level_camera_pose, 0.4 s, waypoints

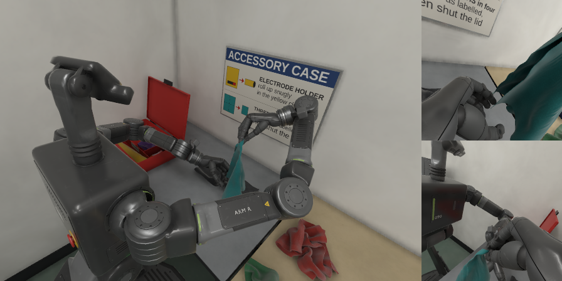R 130 376 577, -51 82 -26, -82 -37 43, 0, tips 13 46 125, 21 53 126, 4 51 128, -13 47 122, -28 49 109. L 95 590 602, 51 51 -70, -81 -1 -59, 37, tips 15 -21 125, 21 -72 125, 4 -73 126, -12 -73 122, -27 -76 110. Base. Camera 1559, 3 55 83, 100 -5 0
R533594394449582474418463543000t500500500i500500500m500500500r500500500l500500500 L524648401551551430419499441037t500500500i500500500m500500500r500500500l500500500 B500500500

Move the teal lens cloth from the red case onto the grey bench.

Rt505522491i498485494m501491495 L527643399551551430419499441037
